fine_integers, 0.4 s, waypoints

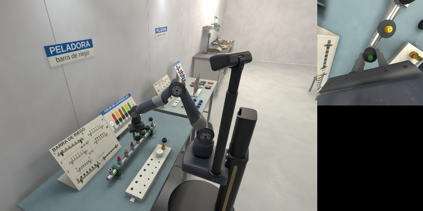R 516 136 112, 1 -1 -100, -69 -72 0, 36. Base. Camera -69 985 925, 38 -80 -47, -90 -43 -1
51627,13587,11209,29097,-11726,134,3591,0,0,0

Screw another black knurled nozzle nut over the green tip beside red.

51532,13507,11214,20468,-23993,7,2789,-1,3,2
